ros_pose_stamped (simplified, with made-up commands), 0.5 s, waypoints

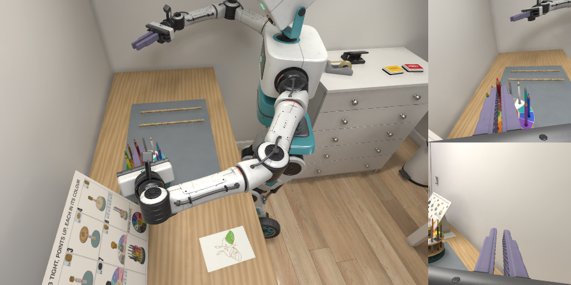R 671 -14 1181, 50 86 -10, 87 -50 1, 13. L 514 493 1092, 48 -82 -31, -87 -50 0, 7. Base. Camera 248 961 1640, 6 -70 -71, -99 -11 2
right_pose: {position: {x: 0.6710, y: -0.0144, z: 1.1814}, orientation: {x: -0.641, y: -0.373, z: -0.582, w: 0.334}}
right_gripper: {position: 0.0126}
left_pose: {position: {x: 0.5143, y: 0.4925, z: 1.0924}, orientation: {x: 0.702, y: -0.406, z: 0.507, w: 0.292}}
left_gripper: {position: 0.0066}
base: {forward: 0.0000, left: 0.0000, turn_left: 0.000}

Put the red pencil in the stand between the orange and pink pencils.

right_pose: {position: {x: 0.6710, y: -0.0146, z: 1.1812}, orientation: {x: -0.641, y: -0.372, z: -0.582, w: 0.334}}
left_pose: {position: {x: 0.5143, y: 0.4925, z: 1.0688}, orientation: {x: 0.702, y: -0.406, z: 0.507, w: 0.292}}
left_gripper: {position: 0.0000}
